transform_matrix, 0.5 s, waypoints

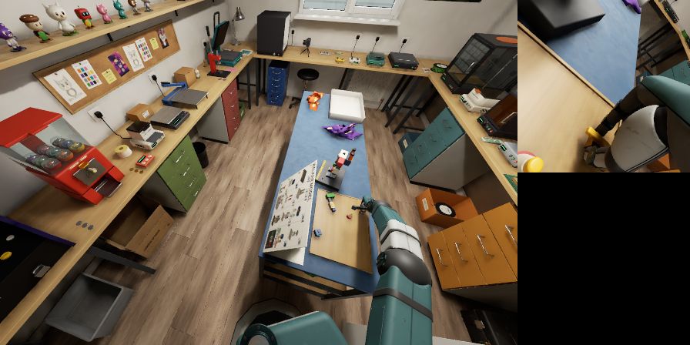R 595 535 824, 7 -6 -100, 63 78 0, 7, tips 15 31 124, 15 61 125, 6 44 73. Base. Head 77 52. Camera -44 247 1688, 14 60 -79, 98 -22 0
matrix: -0.774 0.630 0.066 0.595 0.627 0.777 -0.059 0.535 -0.088 -0.005 -0.996 0.824; gripper: 0.007; thumb: 0.015 0.031 0.124; index: 0.015 0.061 0.125; middle: 0.006 0.044 0.073
base: 0.000 0.000 0.000
head: 1.348 0.905

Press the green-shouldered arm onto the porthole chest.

matrix: -0.482 0.871 -0.091 0.597 0.857 0.490 0.159 0.533 0.183 -0.001 -0.983 0.822; gripper: 0.005; thumb: 0.015 0.032 0.124; index: 0.015 0.060 0.125; middle: 0.006 0.044 0.072
head: 1.349 0.906
